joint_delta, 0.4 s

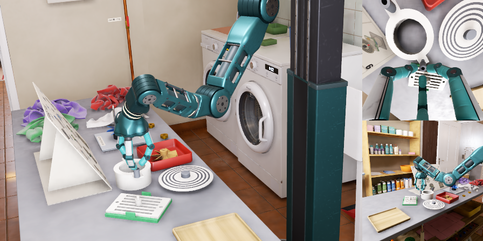R joints -31 37 83 -42 -107 -116, 532 192 919, 0 0 -100, -64 76 0, 21, tips 0 -21 151, 16 9 151, -16 9 151. Torso joints 668. Base. Camera 625 1483 1514, -17 -92 -35, -98 20 -7

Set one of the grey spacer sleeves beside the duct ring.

R500484472508533530493t500508501i499499502m501499502 B500500500
